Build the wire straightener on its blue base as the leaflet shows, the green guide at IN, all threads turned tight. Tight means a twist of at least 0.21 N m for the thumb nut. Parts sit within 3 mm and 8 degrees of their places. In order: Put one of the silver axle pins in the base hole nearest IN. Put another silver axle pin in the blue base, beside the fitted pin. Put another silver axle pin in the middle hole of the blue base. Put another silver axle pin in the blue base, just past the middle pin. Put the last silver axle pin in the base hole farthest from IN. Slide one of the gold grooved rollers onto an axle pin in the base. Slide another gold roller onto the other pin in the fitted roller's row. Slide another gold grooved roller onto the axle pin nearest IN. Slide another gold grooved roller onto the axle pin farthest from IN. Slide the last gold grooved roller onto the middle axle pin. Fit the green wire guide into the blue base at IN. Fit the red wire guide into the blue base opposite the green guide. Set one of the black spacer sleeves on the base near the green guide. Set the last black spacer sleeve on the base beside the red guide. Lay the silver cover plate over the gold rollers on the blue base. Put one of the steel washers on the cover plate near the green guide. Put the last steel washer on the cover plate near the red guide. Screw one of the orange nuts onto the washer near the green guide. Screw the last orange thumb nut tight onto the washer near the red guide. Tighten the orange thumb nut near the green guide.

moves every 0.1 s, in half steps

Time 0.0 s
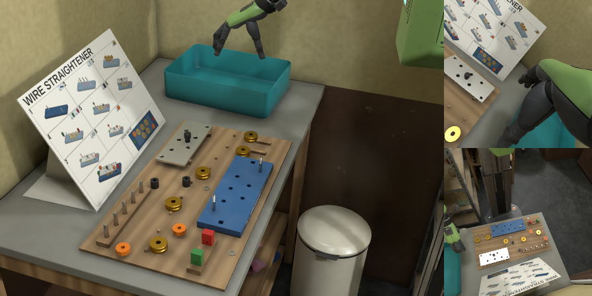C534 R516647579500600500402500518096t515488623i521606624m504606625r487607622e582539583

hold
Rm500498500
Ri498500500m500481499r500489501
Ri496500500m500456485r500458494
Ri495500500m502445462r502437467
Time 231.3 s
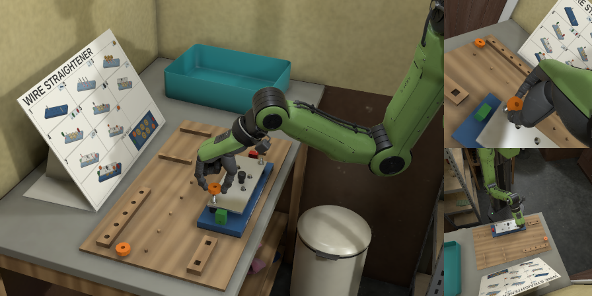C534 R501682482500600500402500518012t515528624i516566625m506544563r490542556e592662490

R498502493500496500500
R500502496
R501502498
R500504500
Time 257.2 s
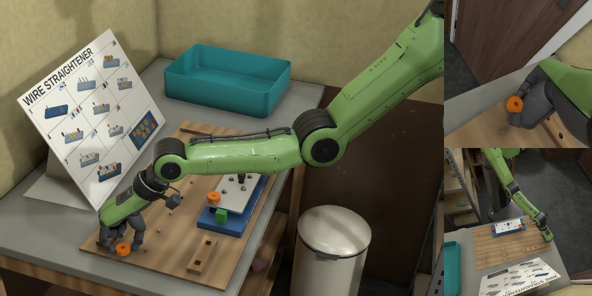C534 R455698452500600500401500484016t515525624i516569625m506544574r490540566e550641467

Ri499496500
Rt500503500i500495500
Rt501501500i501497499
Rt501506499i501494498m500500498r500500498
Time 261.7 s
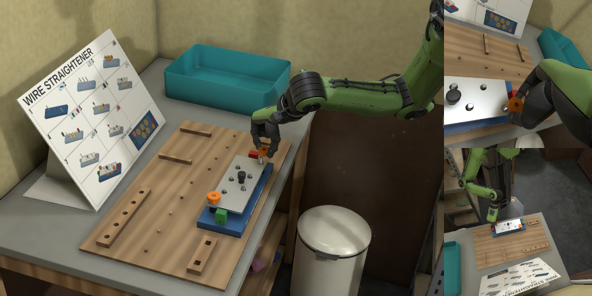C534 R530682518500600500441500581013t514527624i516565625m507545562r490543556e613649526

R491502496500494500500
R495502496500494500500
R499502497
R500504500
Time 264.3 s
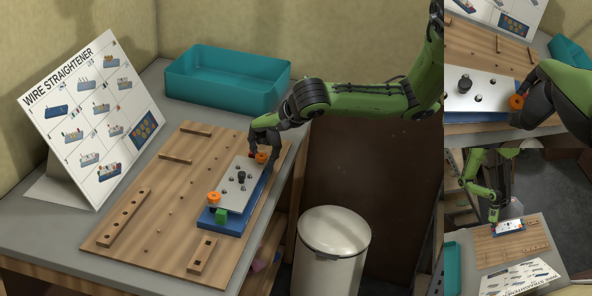C534 R530685516500600500432500573022t515523624i515575626m507545562r490543556e616649525

R512498496i500504499m500498507r500499505
R514498497m500499509r500499505
R514498497r500499505
R513498499i500498500m500501505r500499504
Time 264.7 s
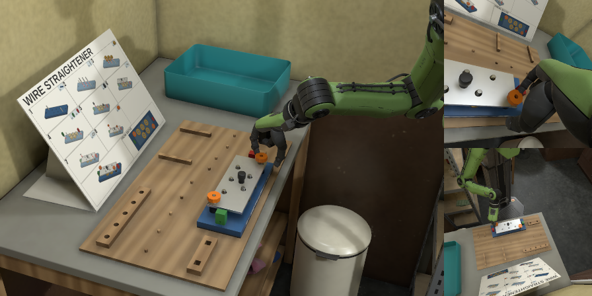C534 R533685516500600500431500573030t515517624i515582625m507543572r490542563e618648526

R514498501500502500500i500496500r500498504
R514500501i500494500
R513500499i500493500
R513500494500498500500i500492500
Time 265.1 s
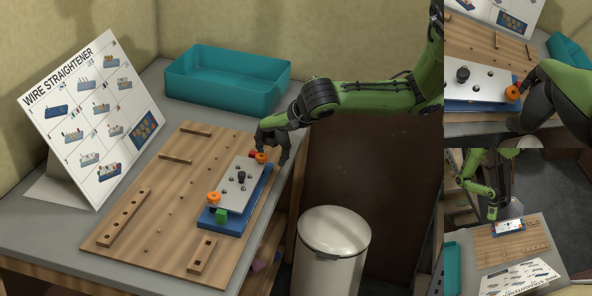C534 R535685516500600500432500573031t515517624i515581625m507544574r490540566e620647527

R513500494i500491500
R512500492500496500500i501490500
R511500489500494500500
R509500488500492500500i502492500
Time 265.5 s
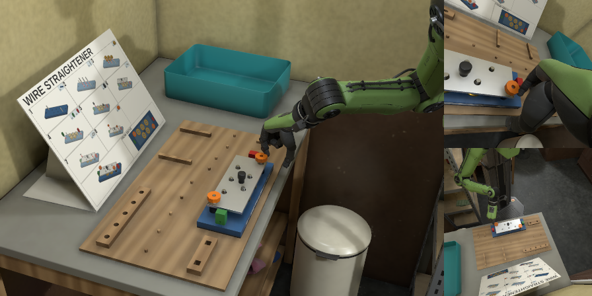C534 R538685515500600500430500571028t515517624i514576625m507544574r490540566e622646528

R505500487500490500500
R503500486500490500500
R502500484500490500500i501497500
R498500484500490500500i501500500
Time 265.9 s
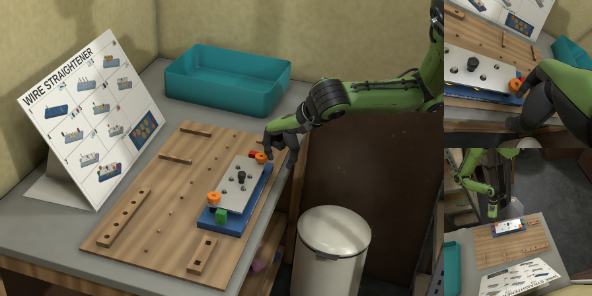C534 R539685513501600500425500566025t515517624i515571625m507544574r490540566e624645528

R493500484499490502500i501502500
R491500486499490502500i501504500
R492502488500492500500i501506500
R490502492i500506500
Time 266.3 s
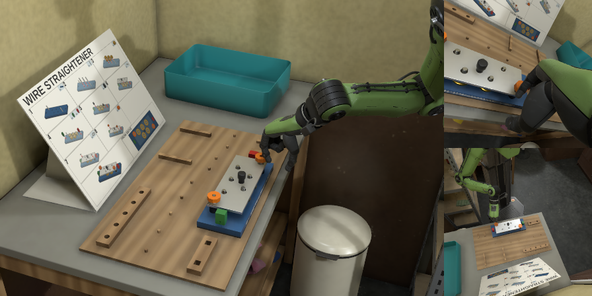C534 R538685510500600500422500562025t515517624i516571625m507544574r490540566e624646526

R488502493500496500500i500507500
R485502494i499508501
R486502497i499510501
R486502499i499511501
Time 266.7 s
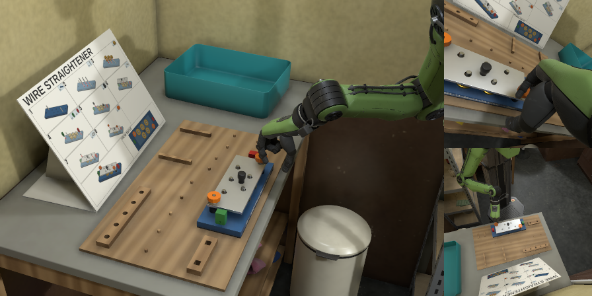C534 R536685509500600500421500561025t515517624i516570624m507544574r490540566e623648524

R485502500i499512501
R483502504500502500500i499514501
R486502508500504500500i498515501
R487502510i498515501
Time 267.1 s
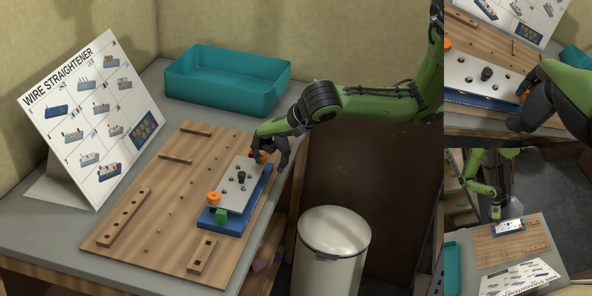C534 R533685509500600500421500562028t515517624i516578626m507544574r490540566e621650523

R491502512500506500500i497512500
R494502515500508500500
R496502516501508498500i498503499
R499500514501510498500i498499500
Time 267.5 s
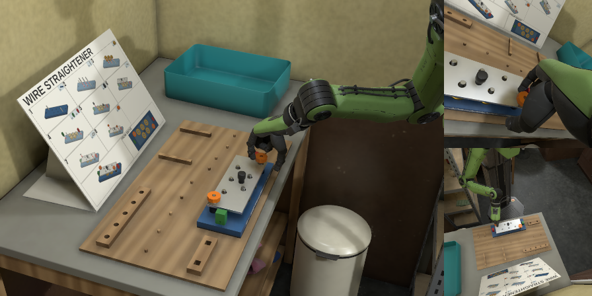C534 R531685511500600500424500565033t515517624i515586625m507544574r490540566e619650523

R500500515500510500500i498497500
R503500514500510500500i499495500
R505500515500510500500i499494500
R508500514500510500500i500493500
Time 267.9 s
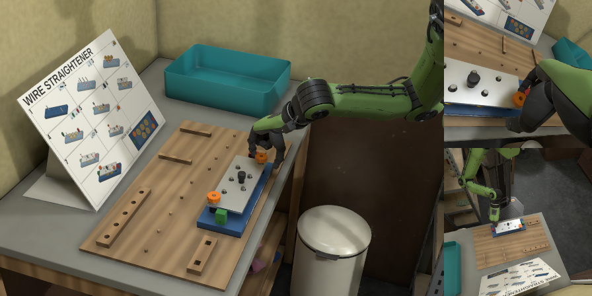C534 R531685514500600500428500570031t515517624i514583626m507544574r490540566e618649524

R510500513500508500500i500492499
R512500509501506498500i500492499
R512500507501506498500i500492499
R514498503500504500500i500491499
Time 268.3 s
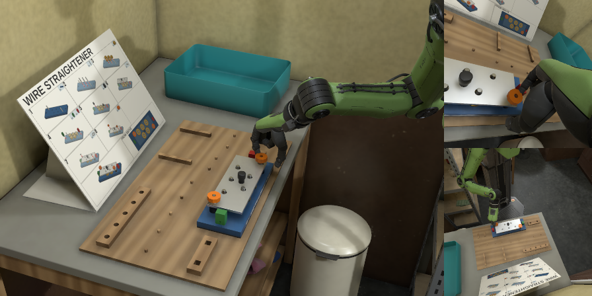C534 R533686516500600500432500573030t515517624i514581625m507544574r490540566e618648526

R514498501
R516498498i501491500
R515498495500498500500i502491500
R513498494i502491500
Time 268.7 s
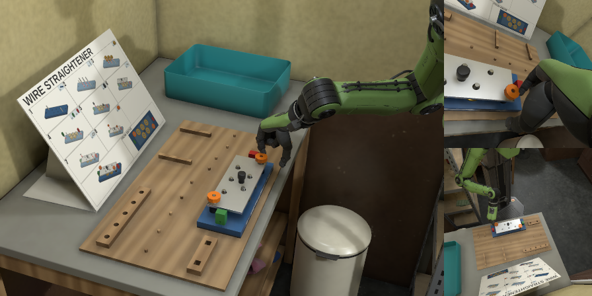C534 R536685516500600500431500573029t515517624i514578625m507544574r490540566e621646528

R512500492500496500500i502491499
R511500489500494500500
R510498487500492500500i502493499
R506498485500490500500
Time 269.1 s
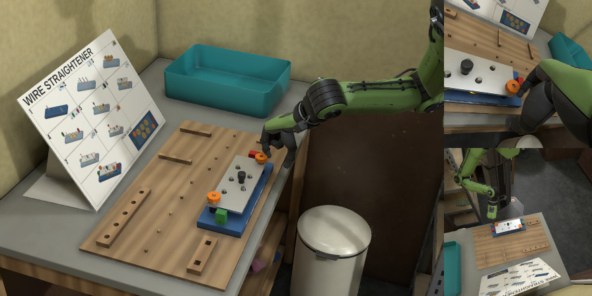C534 R538685514500600500429500570026t515517624i515573625m507544574r490540566e623645528

R503500486500490500500i502497500
R501500486499490502500
R500500485499490502500i501501501
R495500485500490500500i501503501
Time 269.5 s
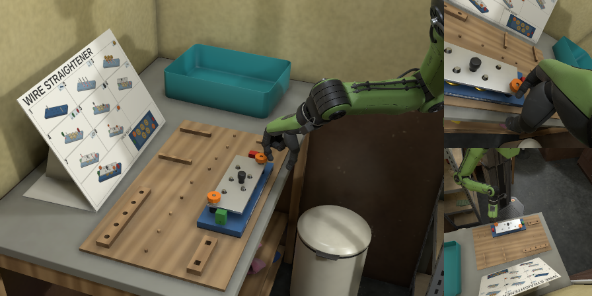C534 R539685512500600500424500565025t515517624i516570625m507544574r490540566e625645528

R493502484500490500500i501505501
R492502486500492500500i500506501
R489502489500494500500i500507501
R486502492500496500500i500508501
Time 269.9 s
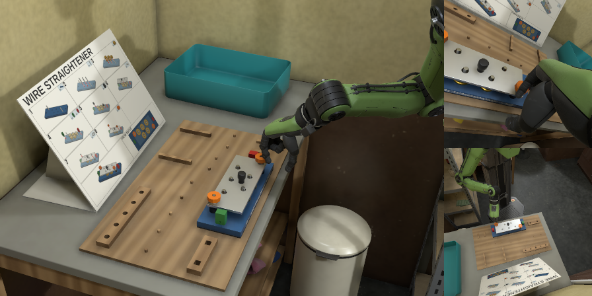C534 R537685510500600500421500561025t515517624i516571625m507544574r490540566e624647526

R486502492500496500500i500509500
R484502496i499510500
R486502499i499511500
R485502500i499513501
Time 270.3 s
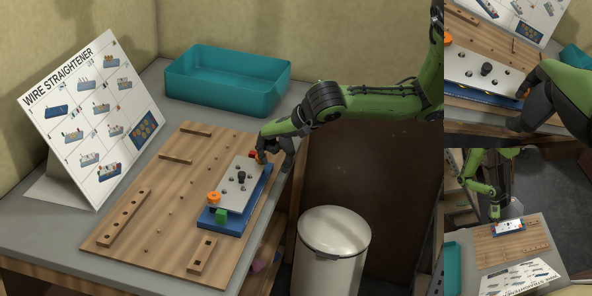C534 R535685509500600500420500560025t515517624i516570624m507544574r490540566e623649524

R484502502500502500500i499514501
R484502507500504500500i498515501
R487502510500504500500i497515500
R491502512500506500500
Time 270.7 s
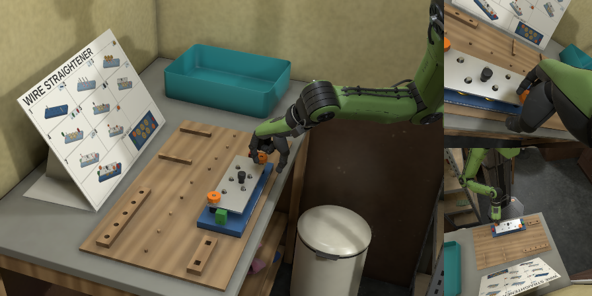C534 R532685509500600500421500562030t515517624i516581626m507544574r490540566e620650523

R495500513500508500500
R497500514500508500500i497503500
R499500514500508500500i498500500
R499500514500510500500i498497500
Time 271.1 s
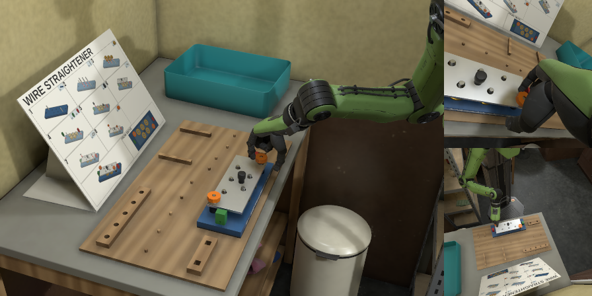C534 R531686512500600500425500566033t515517624i514586625m507544574r490540566e619650523

R500500515500510500500i499495500
R505500515500510500500i499494500
R508500514501510498500i500493500
R510500513501508498500i500493500
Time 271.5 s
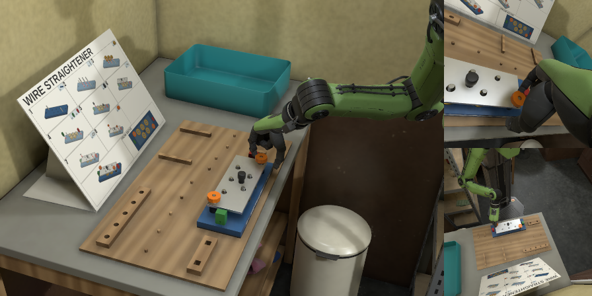C534 R531686514500600500429500570031t515517624i514583626m507544574r490540566e618649525

R511500511500508500500i500491500
R514500508500506500500i500491499
R513500505500504500500i500491499
R514500501i501491499
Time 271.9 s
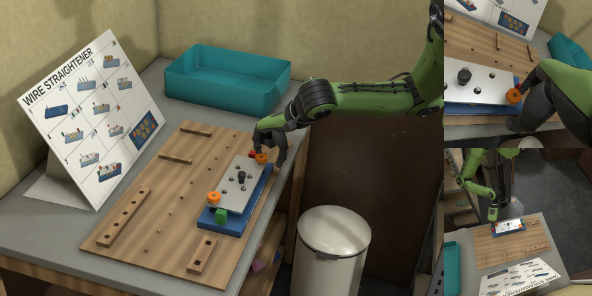C534 R534686516500600500431500573030t515517624i513579625m507544574r490540566e619647526

R514498497i501491499
R515498495i502491499
R513498494500498500500
R512500492500494500500i502491500
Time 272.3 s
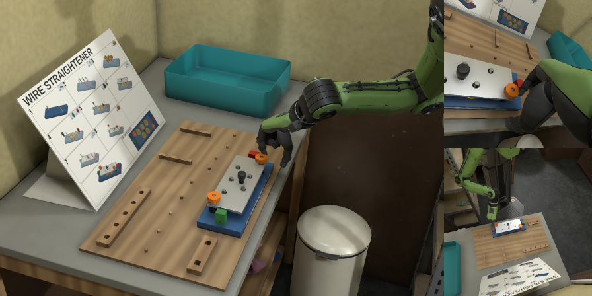C534 R536686516500600500431500572028t515517624i514577625m507544574r490540566e621646528

R511498489500492500500i502492500
R509498488500492500500
R507498488500492500500
R504500484500490500500
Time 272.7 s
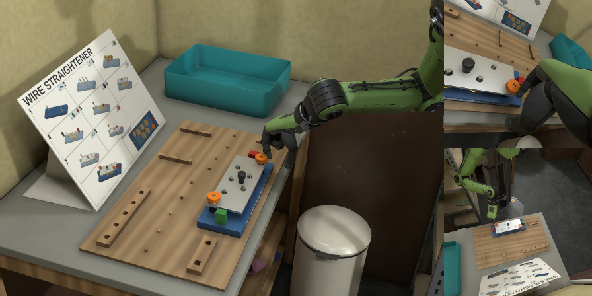C534 R538686514501600500427500569026t515517624i515572625m507544574r490540566e624645528

R502500484500490500500i502498500
R500500485499490502500i502500500
R497500486499490502500i501503500
R494500487500490500500i500505500
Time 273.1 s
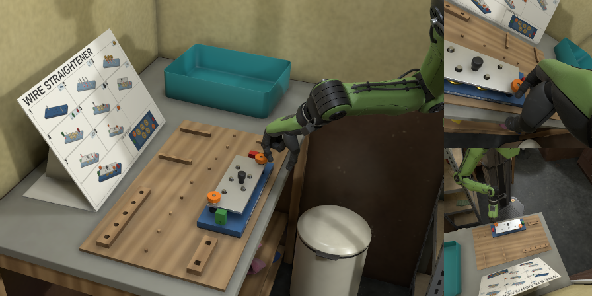C534 R539686512500600500423500564025t515517624i516570625m507544574r490540566e625645528

R492502486500492500500i500506501
R490502487500494500500i500507501
R487502490500494500500i500508501
R486502492i500508501
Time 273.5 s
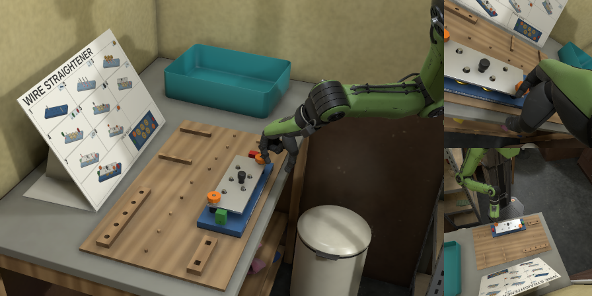C534 R537686510500600500420500560025t515517624i516571625m507544574r490540566e624647526

R485502494i500510501
R484502498i499511501
R483502500i499512501
R484502502i499514501
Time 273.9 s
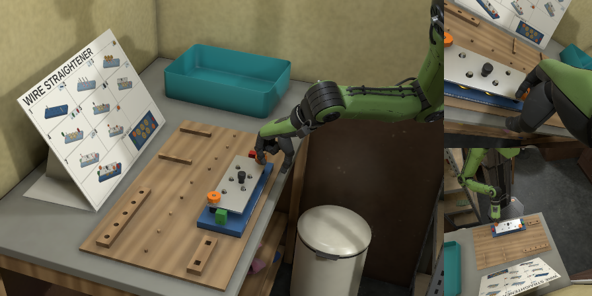C534 R534686509500600500420500560025t515517624i516571625m507544574r490540566e622649524

R485502505500502500500i498515500
R487502510500504500500i497514500
R491502512500506500500i497512500
R492502514500508500500
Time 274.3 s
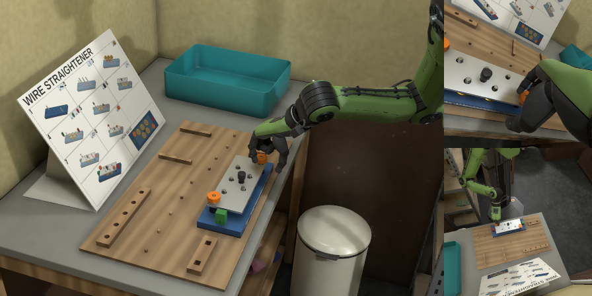C534 R532686510500600500421500562032t515517624i516584626m507544574r490540566e620650523

R496502516500510500500i497505499
R499500514500510500500i498500499
R499500514500508500500i498497499
R501498513500508500500i498495500
